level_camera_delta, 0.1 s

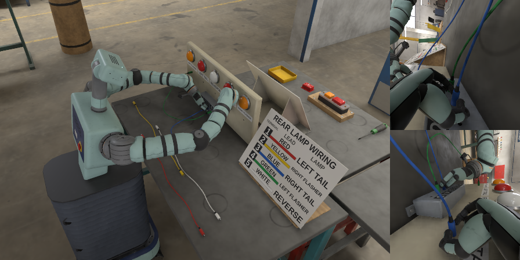R 164 968 1337, 45 82 35, -61 0 79, 9, tips 19 24 91, 15 53 92, 5 38 52. L 60 1056 1429, 58 81 8, -33 14 93, 7, tips 18 -26 90, 15 -53 92, 5 -38 52. Base. Camera 1089, 0 65 76, 100 1 0

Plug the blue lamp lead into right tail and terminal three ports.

R499498499500500500499t498501500i500500500m500499504 L499498499500500500499t500500500i500500500m500500501 B500500500
